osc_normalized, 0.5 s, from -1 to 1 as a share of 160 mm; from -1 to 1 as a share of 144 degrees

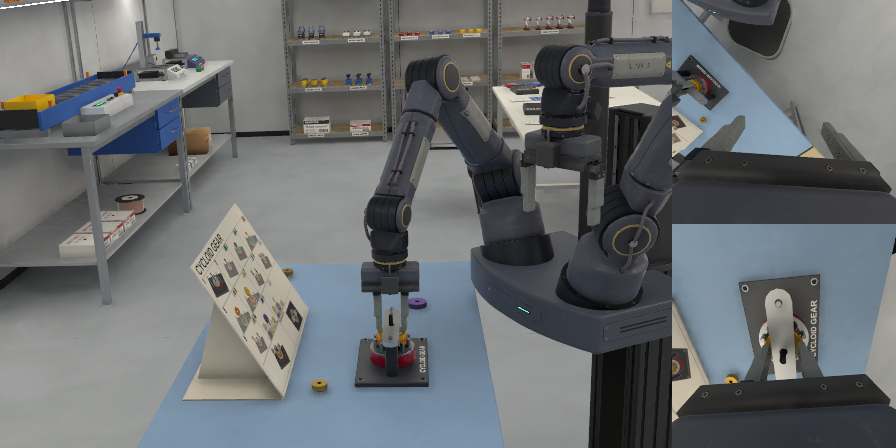R 451 11 88, 0 0 -100, -89 46 0, 38. L 311 351 382, 0 0 -100, -31 95 0, 110. Base. Camera 1111 1427 775, -35 -89 -29, -92 38 -5

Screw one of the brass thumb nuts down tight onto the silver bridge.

[0.037, 0.011, 0.268, 0.000, 0.000, 0.017, 0.32, 0.000, 0.000, 0.000, 0.000, 0.000, 0.000, -1.00, 0.000, 0.000, 0.000]
